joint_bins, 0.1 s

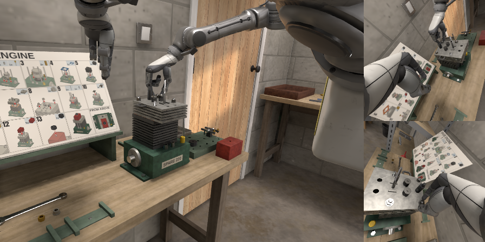R joints 96 52 -97 100 98 -32 5, 697 -70 255, 0 0 -100, 50 87 0, 6, tips 16 35 134, 16 67 136, 6 47 79, -10 43 70. L joints 109 79 -106 129 78 -39 45, 595 195 352, 0 0 -100, -81 58 0, 11, tips 15 -31 134, 16 -70 136, 7 -47 80, -11 -44 71. Torso joints 690. Base. Camera 42 512 422, 64 -71 -29, -73 -68 6

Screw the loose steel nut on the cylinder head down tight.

127 128 130 127 131 127 123 5 128 130 128 128 128 128 128 128 128 128 128 128 128 128 128 128 128 128 128 27 128 128 128 128 128 128 128 128 128 128 128 128 128 128 128 128
